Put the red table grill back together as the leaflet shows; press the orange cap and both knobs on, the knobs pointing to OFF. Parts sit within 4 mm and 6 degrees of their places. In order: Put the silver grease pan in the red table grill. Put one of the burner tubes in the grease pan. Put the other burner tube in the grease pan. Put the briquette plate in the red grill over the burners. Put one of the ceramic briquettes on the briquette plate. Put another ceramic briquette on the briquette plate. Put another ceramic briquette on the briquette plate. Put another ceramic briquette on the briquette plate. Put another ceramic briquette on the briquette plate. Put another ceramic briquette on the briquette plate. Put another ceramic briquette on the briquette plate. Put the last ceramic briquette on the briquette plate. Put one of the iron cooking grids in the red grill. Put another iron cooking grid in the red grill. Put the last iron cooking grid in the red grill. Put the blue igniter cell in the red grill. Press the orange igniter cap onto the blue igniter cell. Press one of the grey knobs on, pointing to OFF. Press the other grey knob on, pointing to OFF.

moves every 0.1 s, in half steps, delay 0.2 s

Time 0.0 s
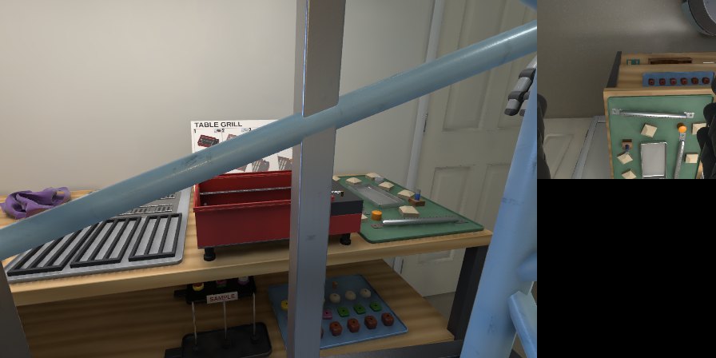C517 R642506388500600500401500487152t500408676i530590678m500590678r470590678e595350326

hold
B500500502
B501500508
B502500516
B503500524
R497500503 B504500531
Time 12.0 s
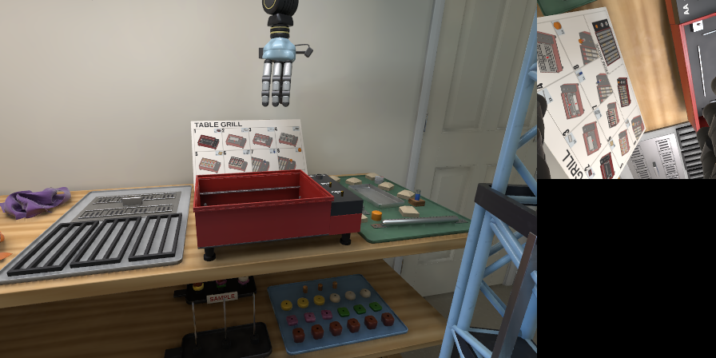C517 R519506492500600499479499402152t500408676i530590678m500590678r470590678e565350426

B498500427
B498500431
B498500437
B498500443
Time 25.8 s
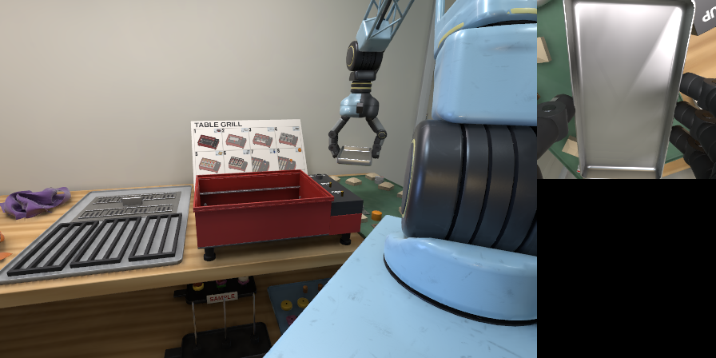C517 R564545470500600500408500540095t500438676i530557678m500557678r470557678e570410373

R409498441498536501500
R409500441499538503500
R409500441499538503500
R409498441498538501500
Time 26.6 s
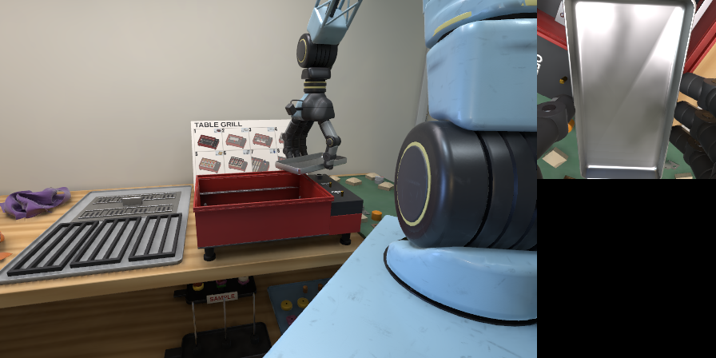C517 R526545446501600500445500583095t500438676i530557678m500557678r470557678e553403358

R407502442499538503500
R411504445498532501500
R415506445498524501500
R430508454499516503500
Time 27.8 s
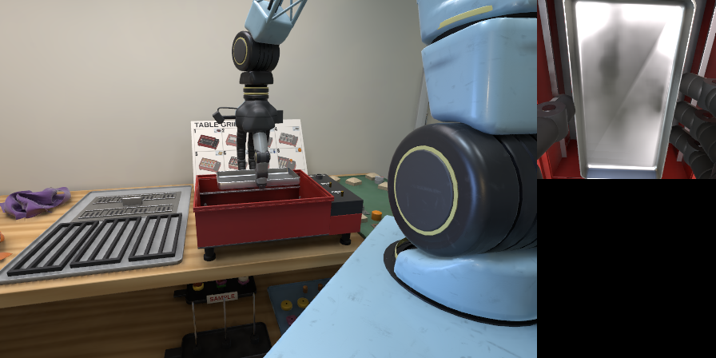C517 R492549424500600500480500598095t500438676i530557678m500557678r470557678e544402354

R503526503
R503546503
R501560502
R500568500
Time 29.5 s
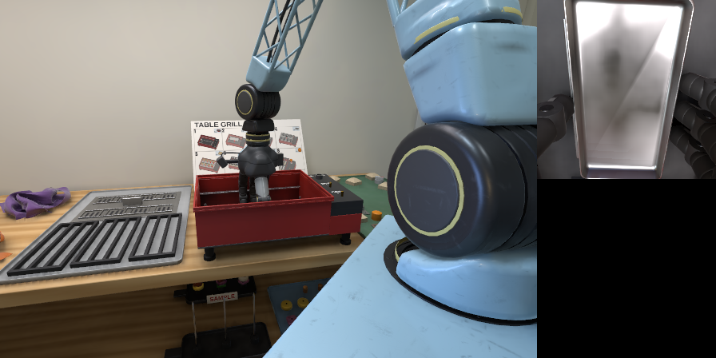C517 R493575424499600500480500598099t500436676i530558678m500558678r470558678e538411375

Ri500504500m500504500r500504500
R500498500t500501500i500501500m500501500r500501500
R500488500i500499500m500499500r500499500
R500474500500502500500t500505500r500498500
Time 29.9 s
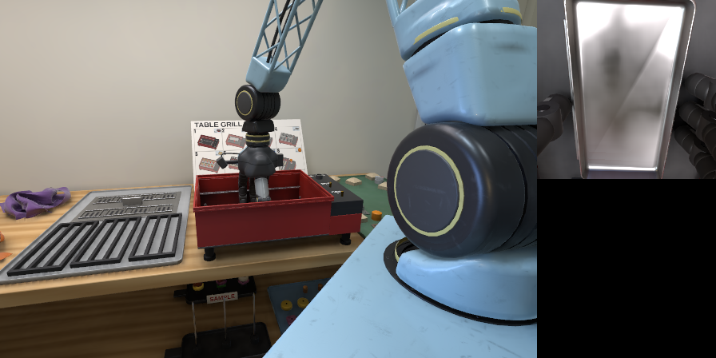C517 R493576424499600500480500598110t500432676i530565678m500565678r470565678e538411375

R503450503500506500500t500508500i500495500m500495500r500495500
R509430507500510500500t500510500i500492500m500492500r500492500
R520416515500522500500t500509500i500490500m500489500r500490500
R531412526497532499500t500507500i500489500m500489500r500489500
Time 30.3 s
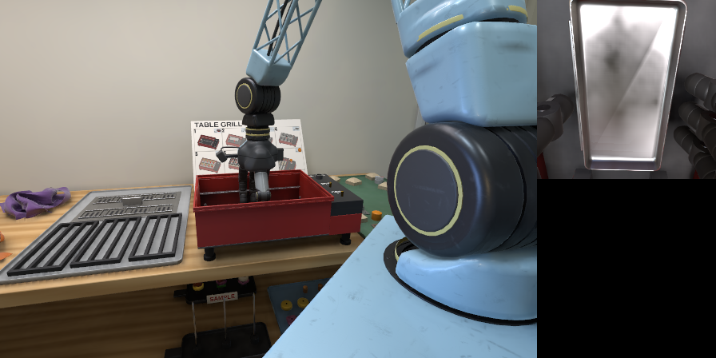C517 R493568425499600500482500598101t500438676i530562678m500562678r470562678e541407368

R543420540497538499500t500505500i500489500m500489500r500489500
R556436550500538500500t500505500i500488500m500489500r500488500
R567456558500540500500t500506500i500488500m500489500r500488500
R571472563500540500500t500508500i500488500m500488500r500488500
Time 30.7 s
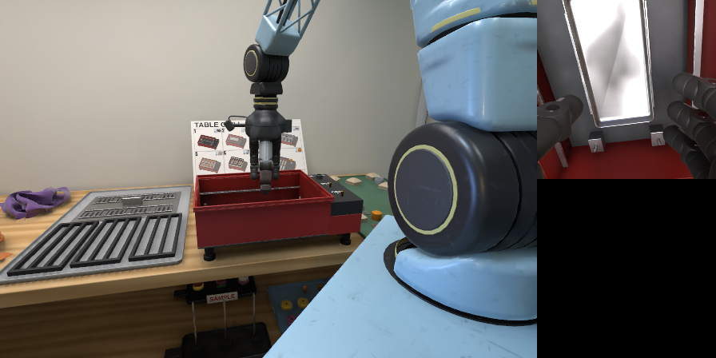C517 R500551431499600500506500600080t500445676i530549678m500549678r470549678e545403357

R574486566499540498500t500510500i500489500m500488500r500489500
R574494566499540498500t500511500i500489500m500488500r500489500
R574500566500538500500t500512500i500489500m500489500r500489500e520512535
R575502568500538500500t500512500i500495500m500495500r500495500e521514539
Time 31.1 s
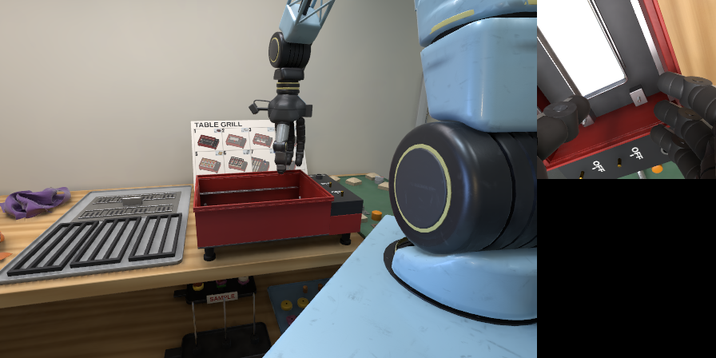C517 R516545445499600499535501594057t500454676i530535678m500534678r470534678e548404361

R577502567502540499500t500512500i500496500m500496500r500496500e517514539
R574502566502540499500t500501500r500499500
R574502566502538499500t500504498i500495499m500495499r500495499
R575502568501538497500t500503500i500499500m500499500r500499500
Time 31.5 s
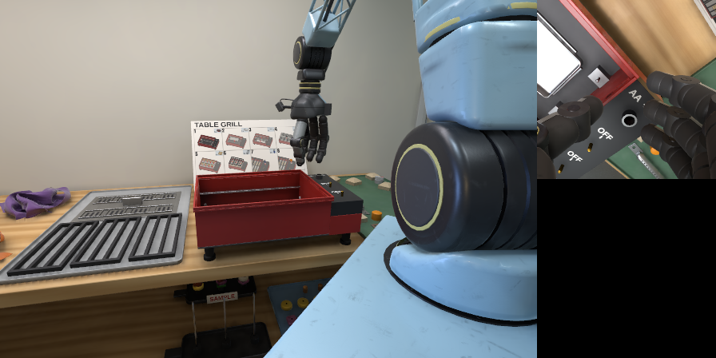C517 R531546459499600500560501580036t500468676i530527678m500526678r470527678e552407369

R574504566501540497500t500505500
R574506566500540500500
R575512563500540500500t500502500i500499500m500499500r500499500
R573522564502538499500t500506498i500496499m500497499r500496499
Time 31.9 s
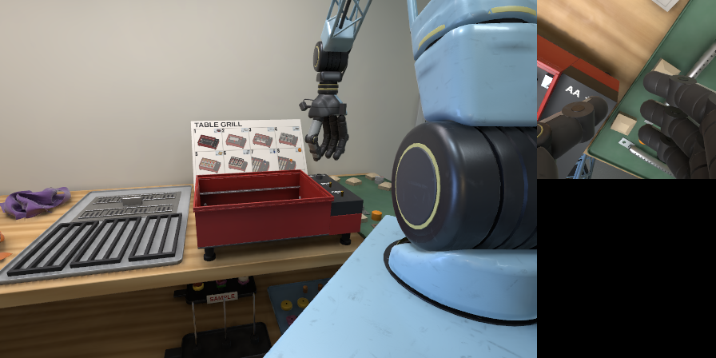C517 R547546473500600500581501559031t500471676i530525678m500524678r470525678e555412379

R566536561502538499500t500501500i500501500m500501500r500501500e518534557
R561550556502538499500i500501500r500501500e520540561
R550566546502532499500
R533576531502526499500
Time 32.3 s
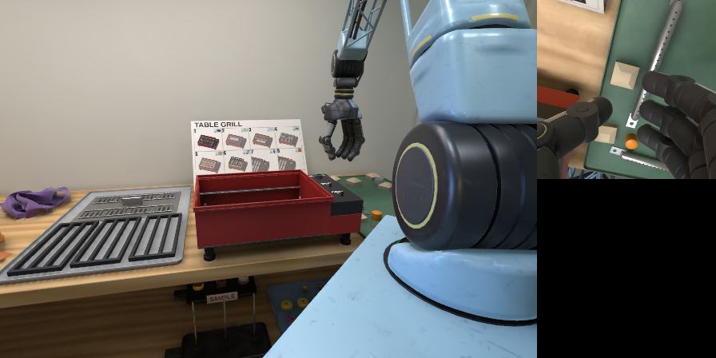C517 R562552486499600499594501534027t500474675i530524678m500524678r470524678e558419392

R518566516502516499500
R508550508
R503528501
R500512500
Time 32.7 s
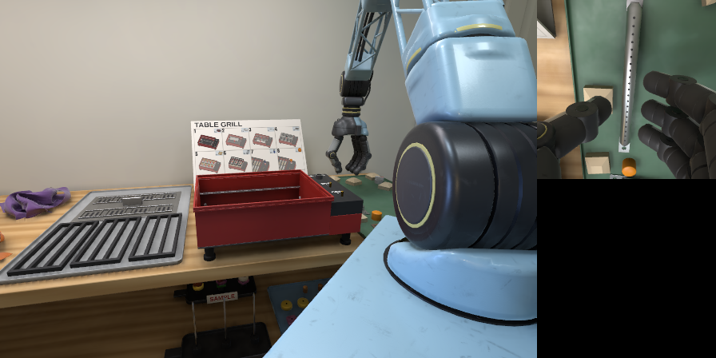C517 R569565492499600499598501518029t500473676i530524678m500525678r470524678e559426400

R499504498
hold
R500500500
hold
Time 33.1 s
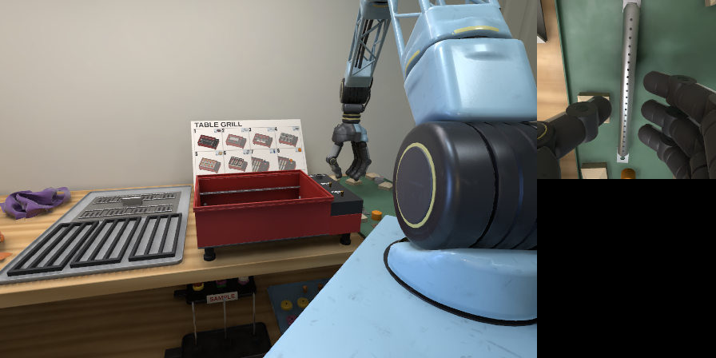C517 R569569492499600500598500518029t500473676i530524678m500525678r470524678e559427402

R500500500
R500510500
R499522498
R501538497
R502550499499502498500
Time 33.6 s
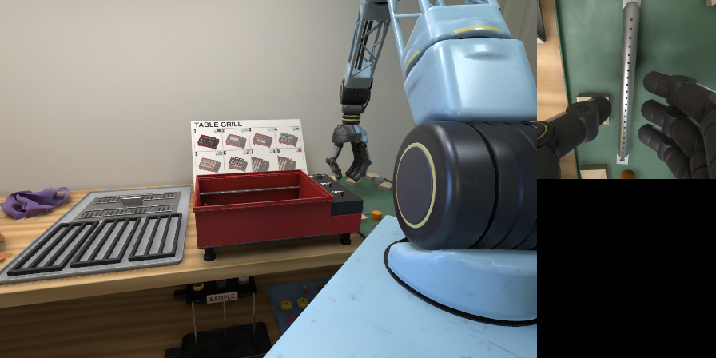C517 R569571492500600500598500518029t500473676i530524678m500525678r470524678e559428403

R502556499
R500554500
R499538498
R499524498t500501500i500499500m500499500r500499500
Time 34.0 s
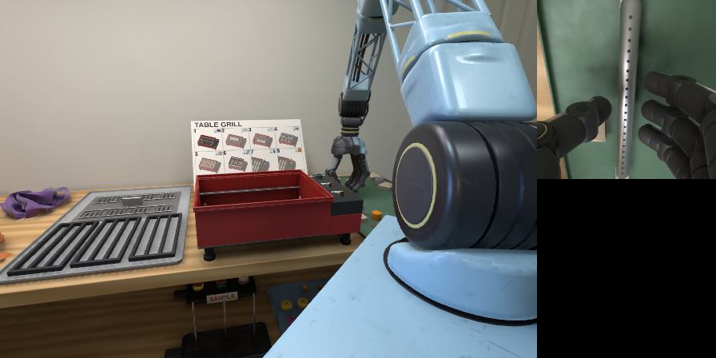C517 R569582492500600500598500517029t500473676i530524678m500525678r470524678e559433409

R500512500t500504500i500496500m500495500r500496500
R500508500t500508500
Rt500504500i500496500m500495500r500496500e510502502
Rt500504500i500496500m500495500r500496500
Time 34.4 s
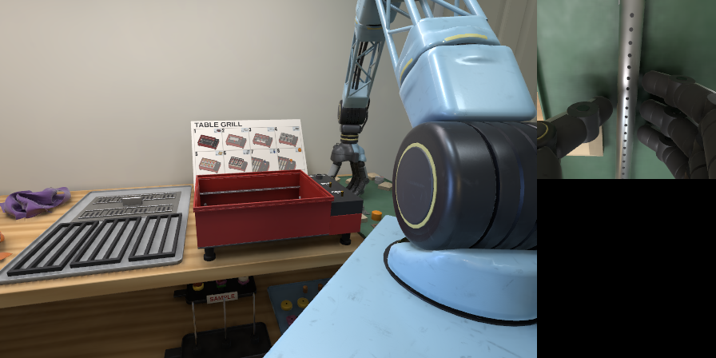C517 R569586492500600500599500517022t500476675i530522678m500522678r470522678e559435410

Rt500504500i500496500m500495500r500496500
Rt500499500i500496500r500496500
Rt500506498i500498499m500498499r500498499
Rt500513495i500495498m500494497r500495498
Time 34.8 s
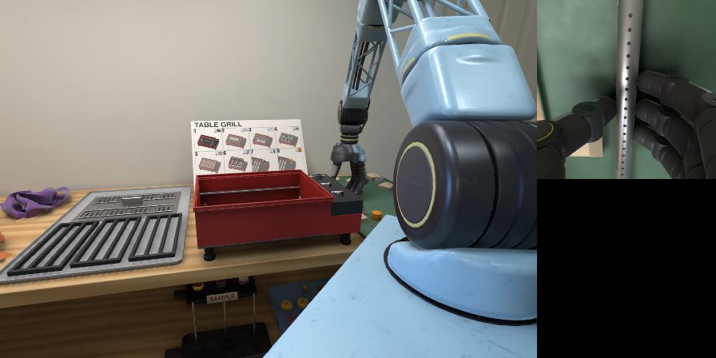C517 R569586492500600500598500517017t500478676i530518678m500518678r470518678e560435410

R500502500t500519492i500493497m500492496r500493497
Ri500492497
Ri500491497m500490497r500492497
R500492500
R500480500500498500500
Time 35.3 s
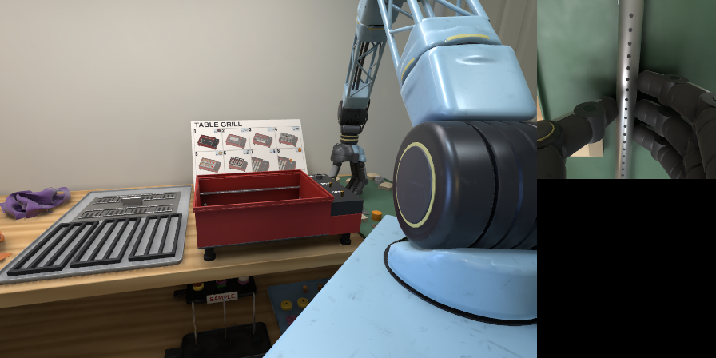C517 R569586492500600500598500517014t500480675i530517678m500517677r470518677e560435410

R499460498500496500500
R497440497500492500500
R491420495501484497500
R485408491500474496500
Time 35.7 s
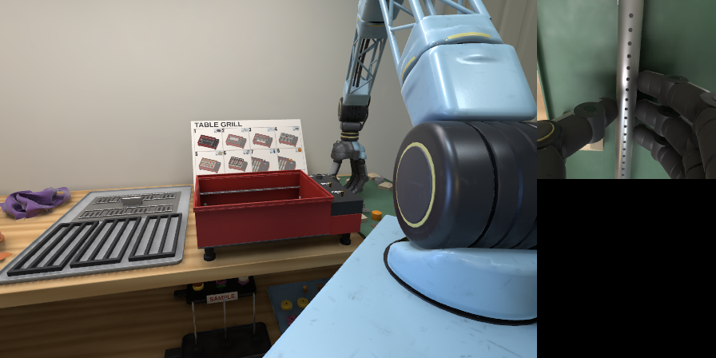C517 R569581492500600500598500519014t500480675i530517678m500517678r470518677e560431407

R478408485501466493500
R472414480502464495500
R463424475502462495500
R455432467502464495500
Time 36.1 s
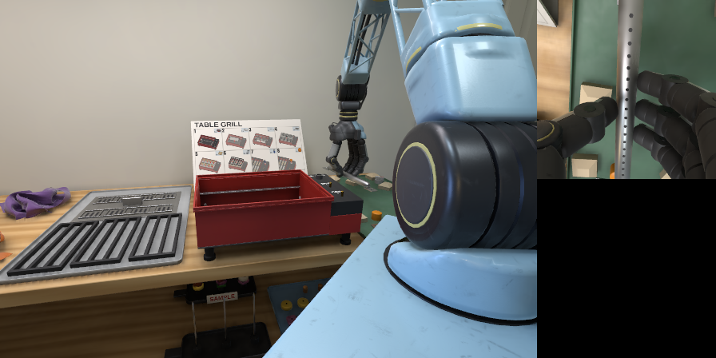C517 R566562490504600502592496539014t500480675i530517678m500517678r470518677e557421395

R444444461502464495500
R435456456502462495500e488468442
R432468453502462495500e488472446
R429480452503464497500e485474450
